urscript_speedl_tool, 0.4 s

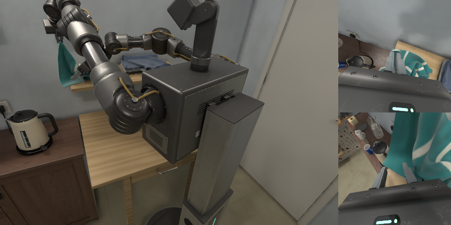R -473 405 934, -75 66 0, 1 0 100, 44. L -563 246 1021, -36 79 51, 82 1 57, 6. Base. Camera 1623, 4 54 84, 100 -7 0

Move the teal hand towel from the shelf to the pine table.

speedl(in_tool([0.009, -0.004, 0.064, -0.01, 0.00, 0.01]), a=5) # right
rq_move(154) # right
speedl(in_tool([0.000, 0.000, 0.000, 0.00, 0.00, 0.00]), a=5) # left
rq_move(238) # left
set_base([0.000, 0.000, 0.000])
